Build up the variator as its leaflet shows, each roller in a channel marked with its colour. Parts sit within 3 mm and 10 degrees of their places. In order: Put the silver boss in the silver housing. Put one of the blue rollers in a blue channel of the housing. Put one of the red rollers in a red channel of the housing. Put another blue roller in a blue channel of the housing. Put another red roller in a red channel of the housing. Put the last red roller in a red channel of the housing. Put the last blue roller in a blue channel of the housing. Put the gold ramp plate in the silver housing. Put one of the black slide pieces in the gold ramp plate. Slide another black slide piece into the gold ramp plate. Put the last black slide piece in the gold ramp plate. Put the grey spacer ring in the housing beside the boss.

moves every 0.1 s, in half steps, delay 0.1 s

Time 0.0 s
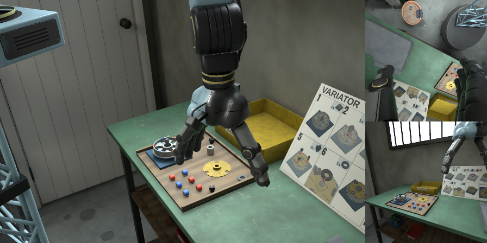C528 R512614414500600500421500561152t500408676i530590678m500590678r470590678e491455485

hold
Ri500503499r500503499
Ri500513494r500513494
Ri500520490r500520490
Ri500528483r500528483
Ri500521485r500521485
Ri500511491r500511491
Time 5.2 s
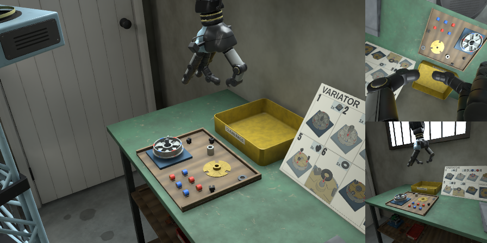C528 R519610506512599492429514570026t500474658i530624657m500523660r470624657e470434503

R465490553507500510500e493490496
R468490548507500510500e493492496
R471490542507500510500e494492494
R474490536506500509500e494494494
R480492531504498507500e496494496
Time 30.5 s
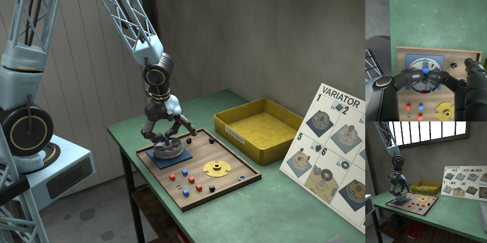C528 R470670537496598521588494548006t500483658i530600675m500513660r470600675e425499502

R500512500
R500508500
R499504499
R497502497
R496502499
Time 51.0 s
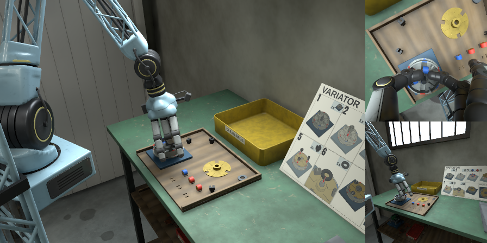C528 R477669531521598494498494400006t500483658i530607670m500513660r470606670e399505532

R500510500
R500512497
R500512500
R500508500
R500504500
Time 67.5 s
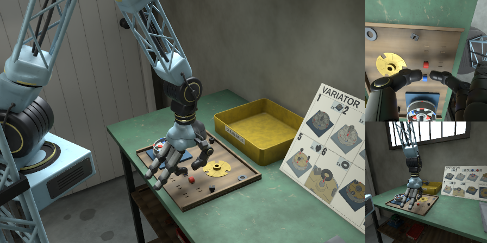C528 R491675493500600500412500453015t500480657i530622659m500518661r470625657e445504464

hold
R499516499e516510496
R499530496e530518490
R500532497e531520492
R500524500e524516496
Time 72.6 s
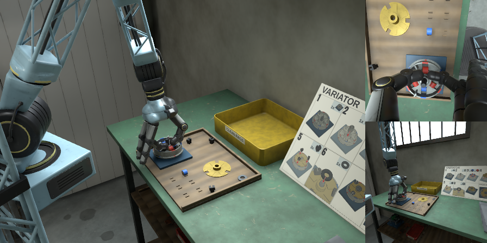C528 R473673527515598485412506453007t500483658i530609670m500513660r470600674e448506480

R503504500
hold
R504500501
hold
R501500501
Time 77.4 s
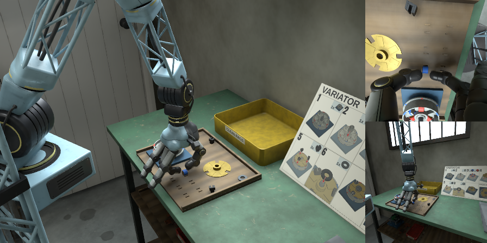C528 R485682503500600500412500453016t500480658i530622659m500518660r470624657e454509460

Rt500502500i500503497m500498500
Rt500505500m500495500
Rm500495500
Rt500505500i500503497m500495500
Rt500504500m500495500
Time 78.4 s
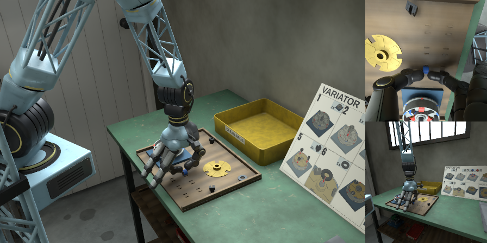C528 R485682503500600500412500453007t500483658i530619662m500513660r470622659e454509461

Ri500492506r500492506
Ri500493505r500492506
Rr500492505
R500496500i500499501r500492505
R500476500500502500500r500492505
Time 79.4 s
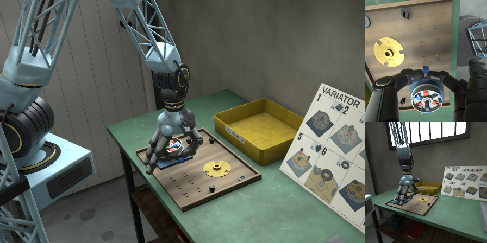C528 R482670507500600495403499474006t500483658i530607670m500513660r470599675e442502465

R467486555484570507500
R465492556486570508500r500498500
R463502553487562507500
R467510549491550506500i500500499r500498501
R476516535494532506500
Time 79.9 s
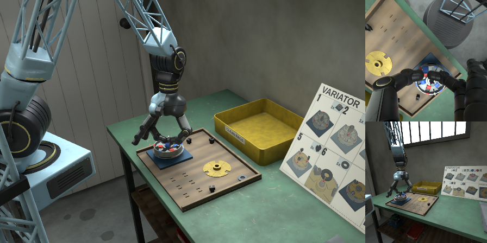C528 R473666522489598485407495538006t500483658i530604672m500513660r470596675e441502479

R486518522499516504500i500499500r500498501
R494514508500506503500i500495503
Ri500493503
R500500500
hold
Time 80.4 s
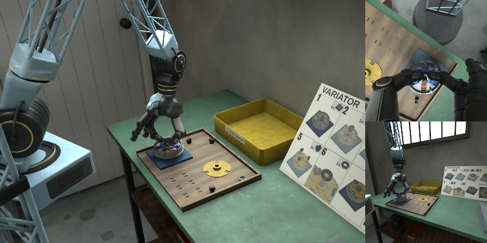C528 R469669527484598485415494552006t500483658i530600674m500513660r470594676e445505484

Ri500497501
hold
hold
R500506500501502501500
R500512500501504501500
R500514500
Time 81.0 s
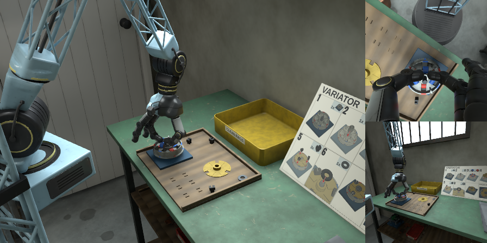C528 R469670527483597486416493553006t500483658i530595676m500513660r470594676e446505484

R500512500
R500510500
R500508500
R500504500
R503502497
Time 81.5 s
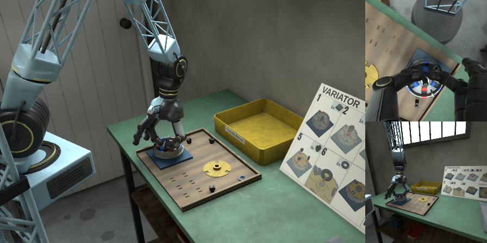C528 R469673527483597486416493554006t500483658i530595676m500513660r470594676e449507485

hold
R503500497
R503500497
Rm500493497
R500502500m500492496
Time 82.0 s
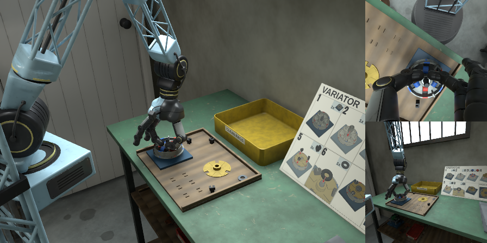C528 R470673527483598486416493554007t500483658i530594676m500513660r470594676e449507484

R497502503
R497502503m500493496
Rt500503498i500501500m500495497r500502499
Ri500506498m500496498r500506497
R499500501i500508496r500508496
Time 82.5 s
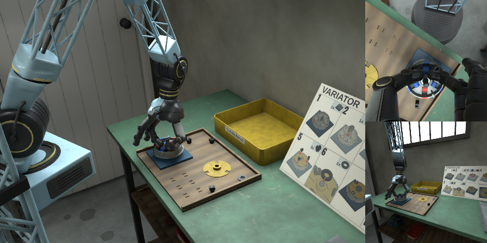C528 R469673527483598486416493554006t500483658i530595676m500513660r470595676e449507485

Ri500508496r500508496
Rt500502499i500506496r500507497
hold
hold
Rt500501500i500501500m500498499
Rt500501500i500499501m500500501r500498501
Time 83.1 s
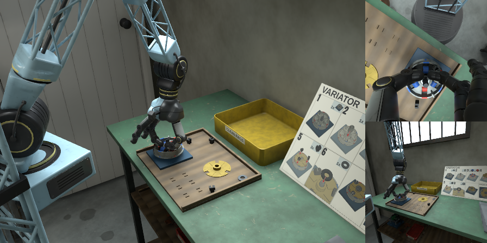C528 R469673527483598486416493554007t500483658i530605671m500513661r470606671e449507485

Rt500499500m500501500
hold
Rt500498500i500502499m500503500r500502498
Rt500497500i500511493m500504500r500511492
Rt500498500i500514490r500515490
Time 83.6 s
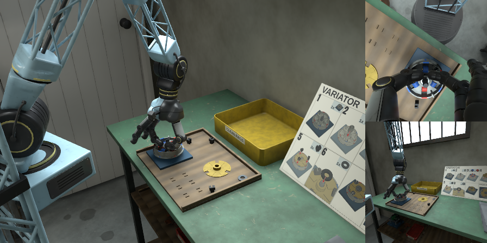C528 R469673527483598486416493554009t500482658i530605671m500514661r470605672e449507485

Rt500499500i500514490m500501499r500514490
Ri500510492r500509493
Ri500506495r500504496
Ri500503497r500505496
Ri500502498
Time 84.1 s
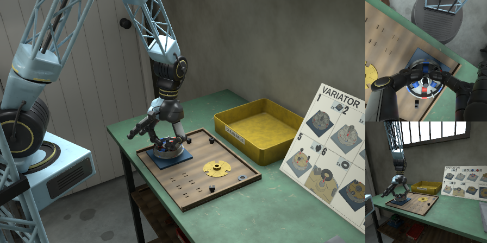C528 R469673527483598486416493554013t500481658i530622659m500517660r470619662e449507485

hold
Rr500504496
hold
R503488497
R509468494500502500500r500505496
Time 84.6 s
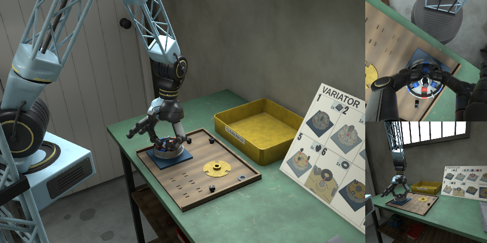C528 R469673527483597486416493554013t500481658i530624657m500517660r470621660e449507485

R533456485503514497500
R571462470506532494500r500503497
R601476455509548492500t500497500m500504500
R611492451510560487500t500494500m500507500
R610506452507566485500t500493500m500508500
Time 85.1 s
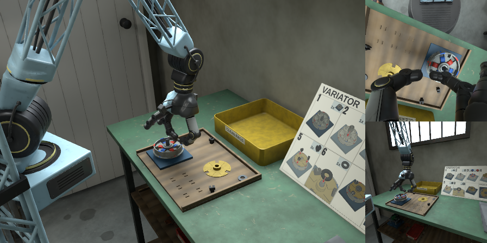C528 R486665520485599495433494574016t500479658i530624657m500518660r470625657e445503477

R607520452504566482500
R595534457503556483500
R574542467502542487500t500498500
R548544478500528492500
R526540489499514493500
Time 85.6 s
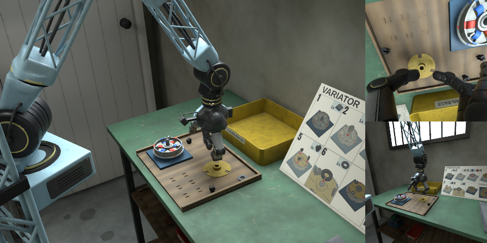C528 R510672509497600503476496597028t500473658i530624657m500525660r470625657e452508473

R509528497
hold
R499504501
hold
R499500501500500500500
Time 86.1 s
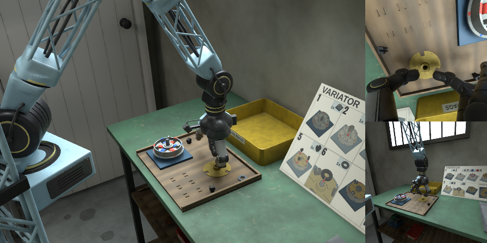C528 R513677508499600503480497598029t500473658i530624657m500525660r470625657e457511475

R499500499
hold
R500500500
hold
R500508500
R499524499
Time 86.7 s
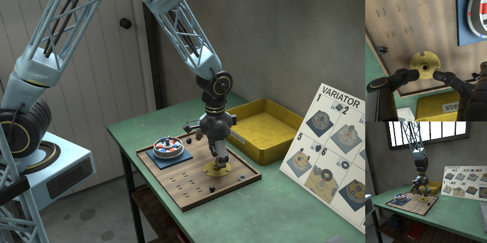C528 R513677508499600503480497598029t500473658i530624657m500525660r470625657e457511475

R499532499
R500528500
R499518501
hold
hold
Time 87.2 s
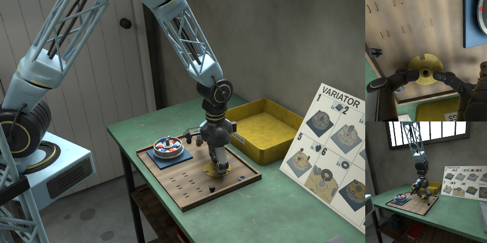C528 R512683508499600503480497598029t500473658i530624657m500525660r470625657e461514476

hold
Rt500504500m500496500
Rt500506500m500495500
Rm500495500
Rt500504500m500495500
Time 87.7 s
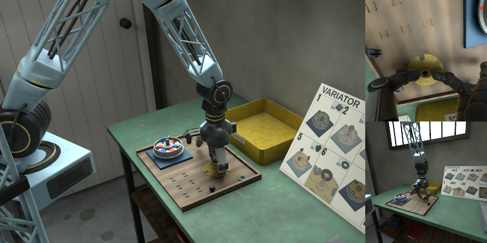C528 R512683508499600503480497598024t500476658i530624657m500522660r470625657e461515476

Rt500498500m500495500
Rt500498500m500499500
Rt500500499i500498502m500497498r500498502
Rt500502498i500495504m500496497r500493506
Rt500504499i500494505m500495498r500493506
Ri500493506r500492506
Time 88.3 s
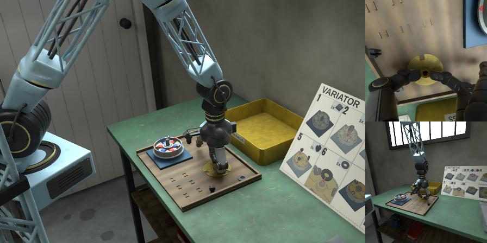C528 R512683508499600503480497598018t500477658i530623658m500518659r470623659e461514476

Rt500504499i500493505m500495498r500492506
Rt500504498i500492506m500493497r500492506
Rt500505498i500492505m500492497r500492505
R500488500i500492505r500492505
R499462501i500492505r500492505
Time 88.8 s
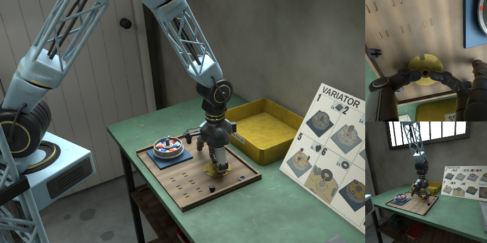C528 R512683508499600503480497598018t500477658i530611667m500518660r470610668e461514476

R483434511i500492505m500492496r500492505
R456416526i500492504r500492504
R429420542497498500500i500492504r500495502
R410436554i500493503r500496502
R400460561497498500500r500497501
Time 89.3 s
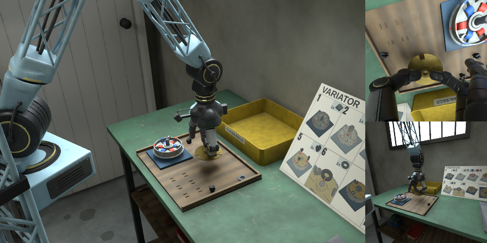C528 R504667513500600503480497598017t500477658i530599674m500518660r470598675e445504476

R393478562
R399492560499498501500
R415502550499498501500
R436512537
R460516525
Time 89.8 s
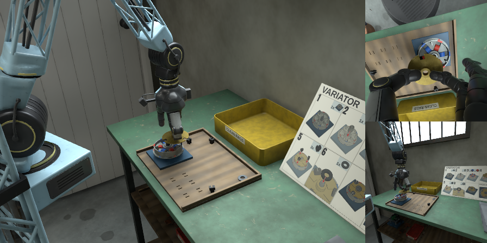C528 R478661528501600501478499598017t500477658i530595676m500518660r470595676e429497484

R480514511
hold
R499500501
hold
R500500500
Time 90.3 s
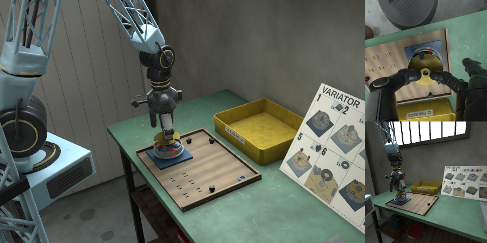C528 R472664532500600501478499598017t500477658i530595676m500518660r470595676e429497487

hold
R500500500500498500500
R500500500
hold
hold
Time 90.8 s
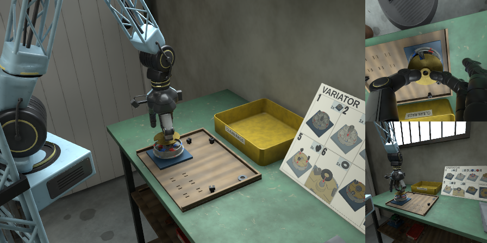C528 R472664532500600501477499597017t500477658i530595676m500518660r470595676e429497487

R501500499501500501500
R501502499
R499506499501500501500
R497508500
R500510500
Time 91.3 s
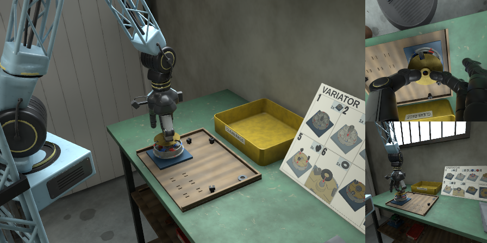C528 R472665532499600502477498597017t500477658i530595676m500518660r470595676e430497487

R501510499
R500510500
R500508500
R500508500
R499510499
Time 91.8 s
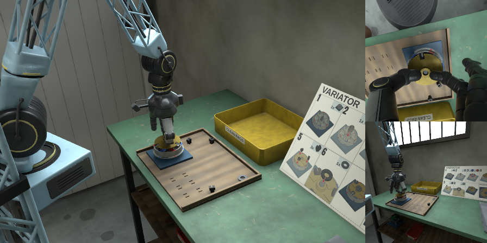C528 R472668532499600502477498597017t500477658i530595676m500518660r470595676e432499488

R499510499
R500508500
R500506500
R500504500
R500502500
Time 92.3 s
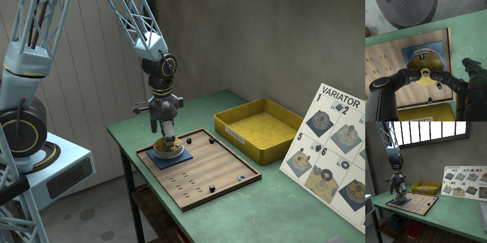C528 R472670532499600502477498597017t500477658i530595676m500518660r470595676e434500489

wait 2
R500500500t500504498m500494497
Rt500501499m500498499
Rt500499500m500501500
hold
Rt500498500m500502500
Rt500497500i500511495m500504500r500511494
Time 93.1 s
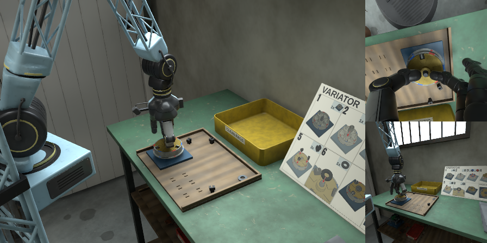C528 R472671532499600502477498597018t500477658i530595676m500519660r470595676e435500489

Ri500516491m500505500r500517491
Ri500520488r500517490
Ri500518488m500502500r500515490
Ri500514490r500513490
hold
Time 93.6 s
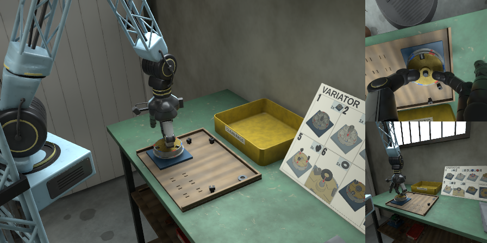C528 R472671532499600502477498597026t500474658i530619662m500523660r470616664e435500489

Ri500504497r500506495
Ri500502498
Rr500502498
Ri500501499
R500496497i500504496
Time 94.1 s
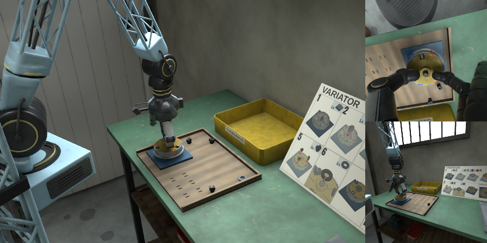C528 R472671532499600502477498597026t500474658i530622660m500523660r470624657e435500489

R503482494
R507466487500504500500i500504497
R527470459503522500500
R548484431503544500500t500502500i500502498m500498500
R556496420503562500500t500501499m500498499
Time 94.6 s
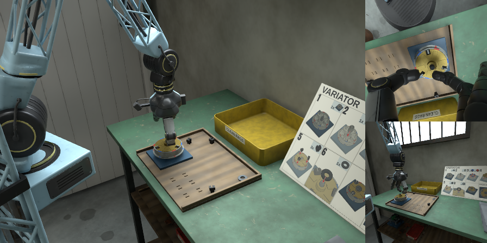C528 R476665526500600503488497599026t500474658i530625657m500524660r470624657e431497485

R550498426503570500500t500503499i500497503m500495498r500499502
R543500433501572499500t500503500i500499500m500498500r500501500
R542502437501572499500t500501500i500499501m500498500r500499501
R540504441501572499500i500501499m500500501r500499500
R540506441500572497500m500499500
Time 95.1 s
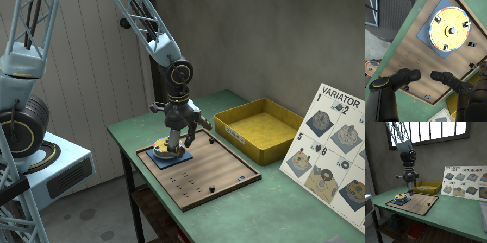C528 R489665507502600506551494586020t500477658i530624657m500520660r470624658e432497479

R540508438501570496500t500501500m500500501r500501499
R540510438501570496500
R543514435499570496500
R543518435499566496500
R542524440499554496500m500500499
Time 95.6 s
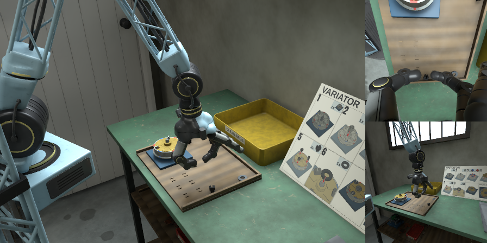C528 R500668490508600503593491536019t500477658i530624657m500520661r470625657e436499479

R535528447500540497500
R523530466499522499500
R512526483499508499500
R504514496
hold
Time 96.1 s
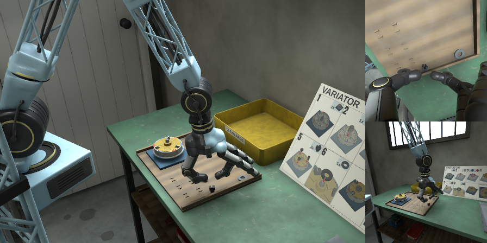C528 R507675480510600501599490511019t500477658i530624657m500520660r470624657e445504479

hold
hold
R500500500
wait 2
R500516497500502500500
R500530497
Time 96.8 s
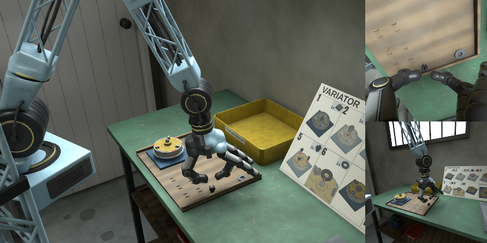C528 R507675480510599501599490511019t500477658i530624657m500520660r470624657e445504479

R500532497500502500500
R499522499
R499512499
hold
R500500500
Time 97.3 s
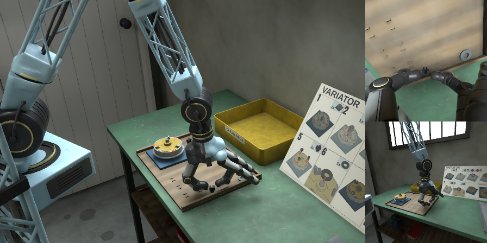C528 R507681479510599501599490510019t500477658i530624657m500520660r470624657e451508479

Rt500502500m500499500
Rt500505500m500495500
hold
Rt500504500m500495500
Rt500504500m500495500
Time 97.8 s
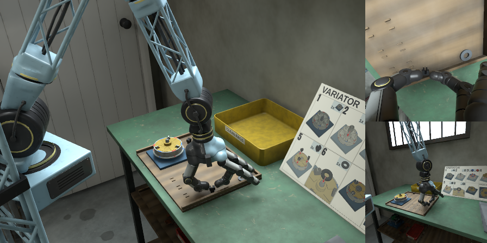C528 R507681479510599501599490510012t500481658i530624657m500516660r470624657e451508479

Rt500501500m500499500
Rt500500499i500499501m500497498r500499501
Rt500502498i500494505m500494497r500495505
Rt500503498i500493506m500493496r500493506
Rt500504498i500492506r500493506
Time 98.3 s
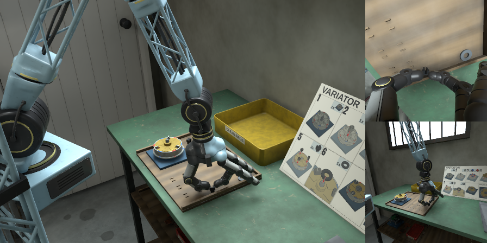C528 R507681479510599501599490510010t500482658i530621660m500515660r470622659e451507479

Ri500492506m500493497r500492506
Ri500492506r500492506
Ri500492505r500492506
R500496500i500492505r500492505
R497476503i500492505r500492505
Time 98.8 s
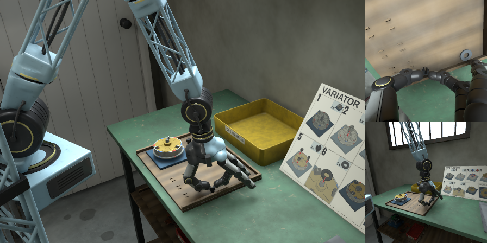C528 R507681479510599501599490510010t500482658i530609669m500514660r470610668e451507479

R493452510500494500500i500492505r500494504
R473436529501468501500i500492504r500494503
R453436552503440503500
R444452560501426504500
R445468562501422504500i500496501m500493496r500496502
